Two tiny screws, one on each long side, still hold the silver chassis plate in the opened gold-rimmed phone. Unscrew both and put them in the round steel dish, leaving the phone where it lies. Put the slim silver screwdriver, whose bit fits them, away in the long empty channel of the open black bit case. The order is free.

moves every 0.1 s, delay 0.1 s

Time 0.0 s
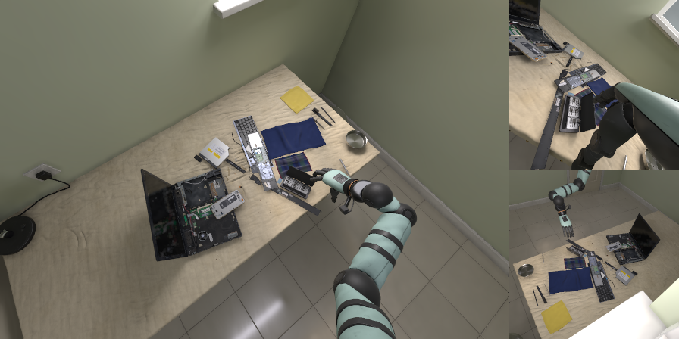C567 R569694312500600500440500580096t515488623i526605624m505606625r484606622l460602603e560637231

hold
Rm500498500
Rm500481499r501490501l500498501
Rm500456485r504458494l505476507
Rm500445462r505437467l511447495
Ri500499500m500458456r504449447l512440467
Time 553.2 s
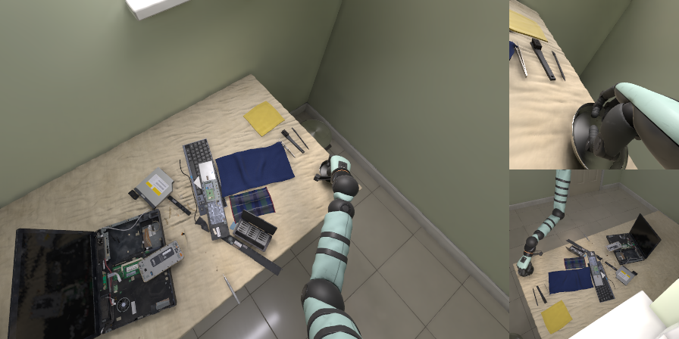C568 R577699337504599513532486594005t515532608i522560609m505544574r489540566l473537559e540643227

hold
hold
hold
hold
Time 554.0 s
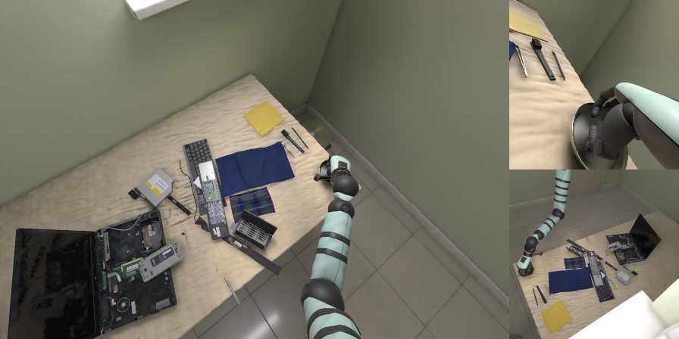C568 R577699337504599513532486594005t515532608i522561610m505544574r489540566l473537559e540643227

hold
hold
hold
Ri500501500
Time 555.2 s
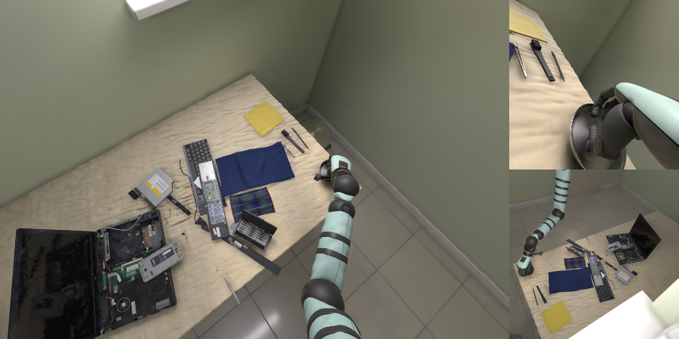C567 R577698337504599513532486594005t515532608i522561610m505544574r489540566l473537559e540643227

R504484500
R509484500
R514485500
R520486500
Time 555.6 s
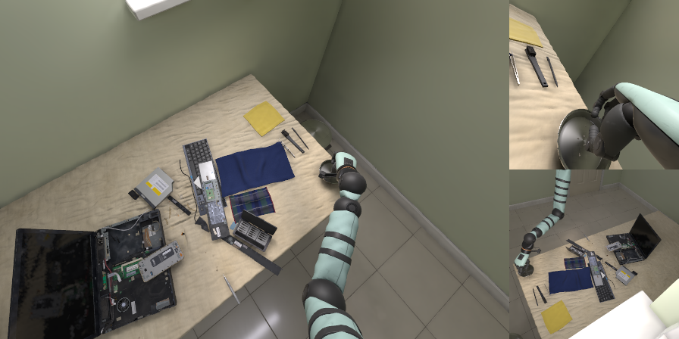C568 R580691337504599513532486594005t515532608i522561609m505544574r489540566l473537559e541643227

R523488500
R521490501
R515493501
R507497500
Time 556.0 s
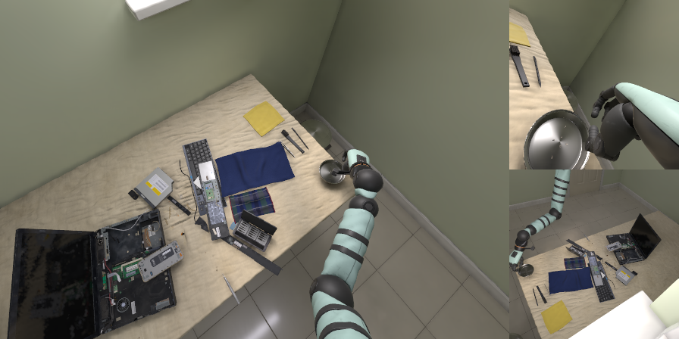C567 R589686337504599513532486594005t515532608i522561609m505544574r489540566l473537559e545642230

hold
R499500500
hold
hold
hold
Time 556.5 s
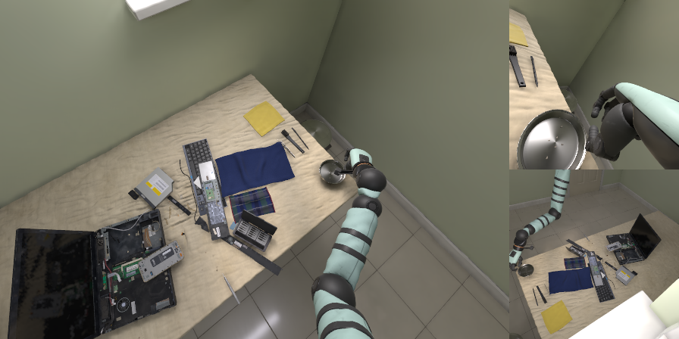C567 R590685338504599513532486594005t515532608i522561609m505544574r489540566l473537559e546641230

R500498500
R500493500e500493500
R500486500e500485500
R500480500e500480500
R500476500e500479500
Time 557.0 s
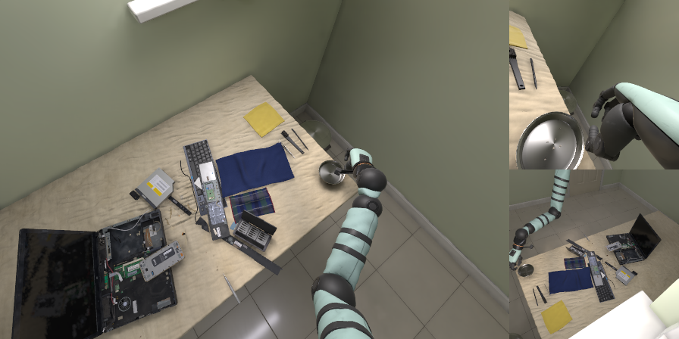C568 R590684338504599513532486594005t515532608i522561609m505544574r489540566l473537559e546640230

R500475500e500479500
R500478500e500479500
R500479500e500479500
R500479500e500479500
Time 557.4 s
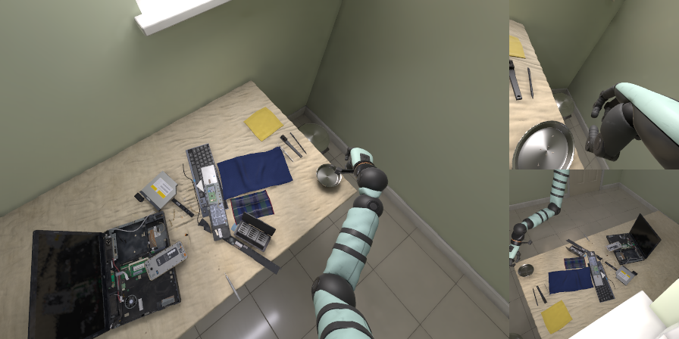C568 R593682328504599513533486593005t515532608i522561609m505544574r489540566l473537559e548640221

R500479500e500479500
R500480500e500479500
R500480500e500479500
R500479500e500479500
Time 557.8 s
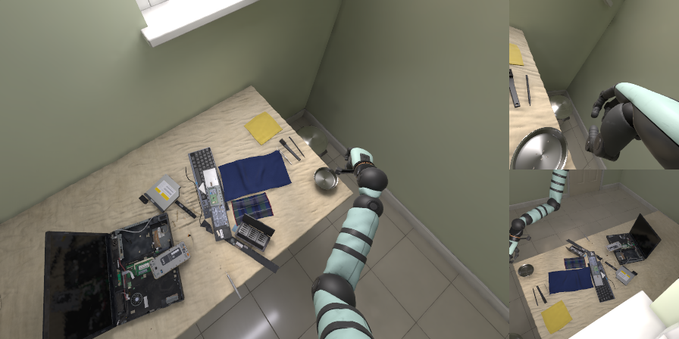C568 R590689331504599513532486594005t515532608i522561609m505544574r489540566l473537559e546646224

R500480500e500479500
R500480500e500480500
R500480500e500480500
R500483500e499480500
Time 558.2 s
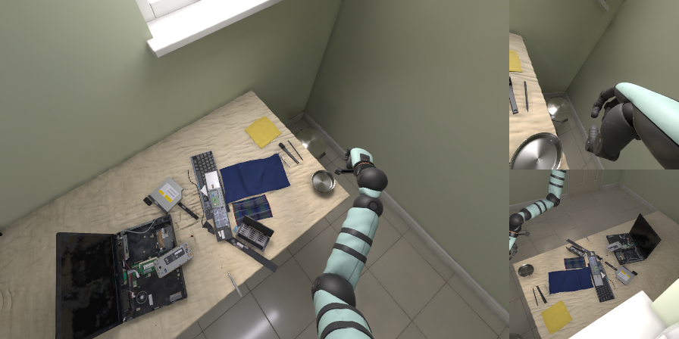C568 R590685330504599513532486594005t515532608i522561609m505544574r489540566l473537559e546642223

R500490500e499483500
hold
hold
hold
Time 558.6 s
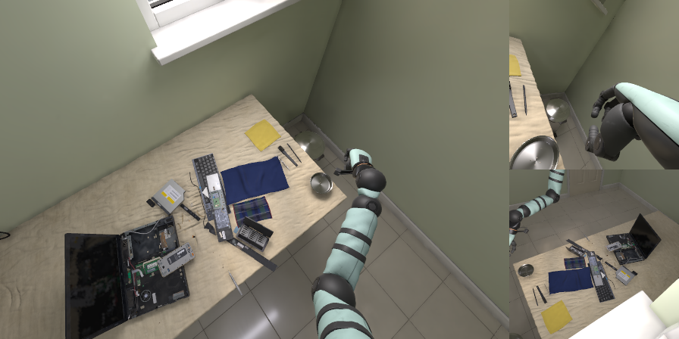C567 R596686333504599513532486594005t515532608i522561609m505544574r489540566l473537559e552641227

R500498500
hold
B498501500
B491505500
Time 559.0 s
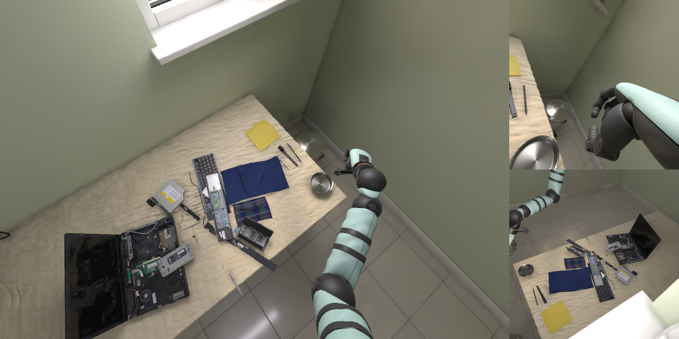C568 R596685333504599513532486594005t515532608i522561609m505544574r489540566l473537559e552641226

B479512500
B466519500
B456524499
B452526499
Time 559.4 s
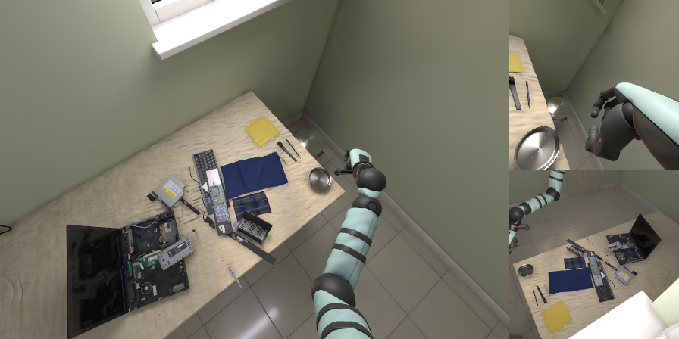C568 R592686329504599513532486594005t515532608i522561609m505544574r489540566l473537559e548642222

B455525500
B462521500
B473514500
B487507500
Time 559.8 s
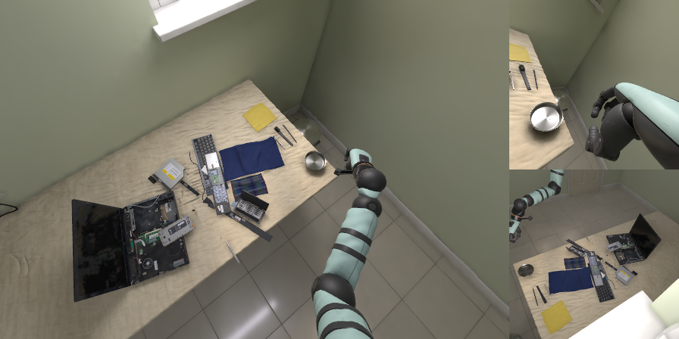C568 R591684325504599513532486594005t515532608i522561609m505544574r489540566l473537559e546640219

hold
hold
hold
hold
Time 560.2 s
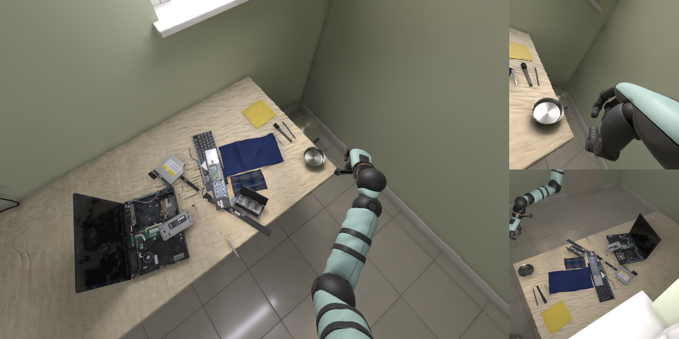C567 R591683334504599513533486593005t515532608i522561609m505544574r489540566l473537559e546640227

hold
R490503494499495499500t500497500i500503500
R478507487498489499500t500494500i500506500
R467512479496483498500t500493500i500506500
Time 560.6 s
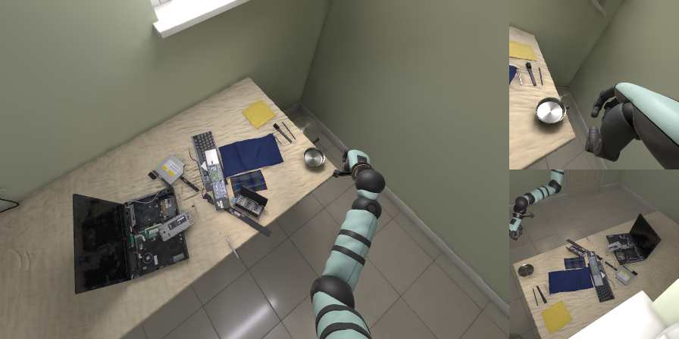C567 R594685332505599513530486594005t515532608i522561609m505544574r489540566l473537559e550641226

R461514475495480497500i500504500
R457515473495478498500
R457515473496477498500
R457515474496477498500
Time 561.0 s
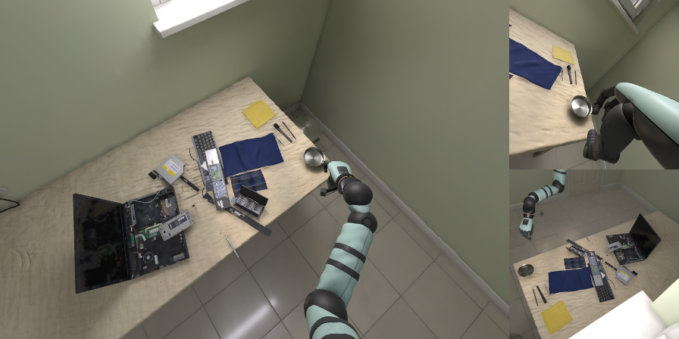C567 R576691321506600507497493600015t515525608i523567609m505544574r489540566l473537559e546644218

R456516473496477499500
R457515473496477499500
R457515473496477499500
R456516473496477499500
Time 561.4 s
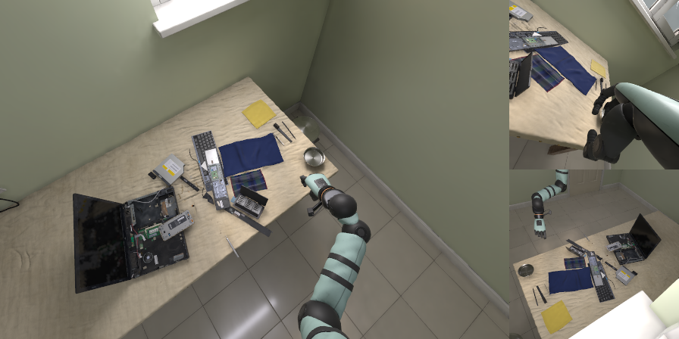C567 R557698309507600504463499593015t515525608i523567609m505544574r489540566l473537559e542646211

R456516473497478500500
R456515473497477500500
R457515473497477500500
R457515473498477501500
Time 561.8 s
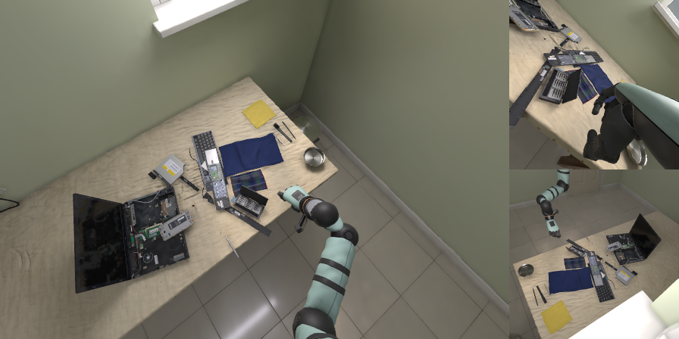C567 R537705297508600502434504575015t515525608i523567609m505544574r489540566l473537559e539647208

R456515472498477501500
R457515473498477501500
R456515473498477501500
R457515473498478501500
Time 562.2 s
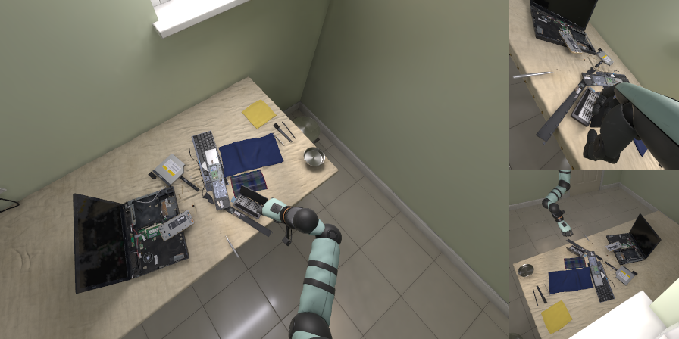C567 R518711285507600502412505547015t515525608i523567609m505544574r489540566l473537559e536647205

R457515473498478502500
R458515473498477503500
R458514474498478503500
R458514474499478503500
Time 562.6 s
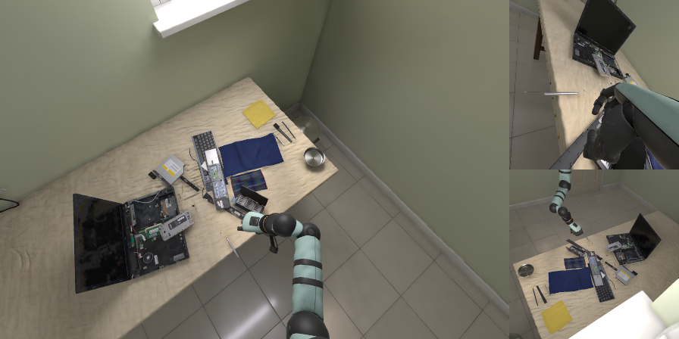C567 R499718273504600501401504514015t515525608i523567609m505544574r489540566l473537559e534647205

R460515474499478503500
R468516479499481502500
R476517484499484502500
R484518486499486501500
